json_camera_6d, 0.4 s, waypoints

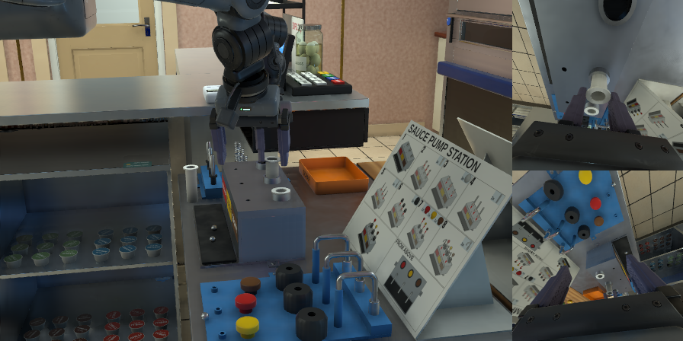R -5 -26 996, 7 78 63, -99 -2 14, 94. L 37 -32 1355, 6 100 -4, 99 -6 14, 39. Base. Camera 561, -2 -95 -31
{"right": {"position": [-0.005, -0.026, 0.996], "rotation": [-0.124, 0.631, -0.766, -0.990, -0.024, 0.141], "gripper": 0.094}, "left": {"position": [0.037, -0.032, 1.355], "rotation": [-0.135, 0.045, 0.990, 0.989, -0.057, 0.138], "gripper": 0.039}, "base": [0.000, 0.000, 0.000]}

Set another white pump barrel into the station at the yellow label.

{"right": {"position": [-0.005, -0.026, 0.996], "rotation": [-0.124, 0.632, -0.765, -0.990, -0.023, 0.141], "gripper": 0.094}, "left": {"position": [0.037, -0.003, 1.365], "rotation": [-0.136, 0.045, 0.990, 0.989, -0.060, 0.138], "gripper": 0.033}, "base": [0.000, 0.000, 0.000]}
